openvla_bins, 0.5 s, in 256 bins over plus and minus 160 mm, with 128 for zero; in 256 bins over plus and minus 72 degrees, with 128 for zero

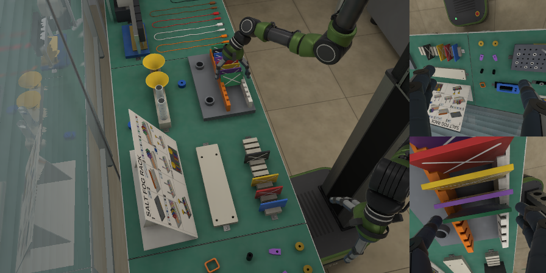R 120 -268 1637, 3 71 70, 100 -8 4, 118, tips 0 -67 146, 12 66 146, -12 69 147. L 356 236 960, -18 36 92, 5 93 -35, 126, tips 0 75 145, 12 -74 147, -12 -74 147. Base. Camera 1299, 0 -56 -83

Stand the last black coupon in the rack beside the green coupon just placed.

122 122 76 134 117 130 239 128 128 128 128 129 128 128 127 128 128 128 128 128 128 128 255 128 128 128 128 128 128 128 128 128 128 128 128
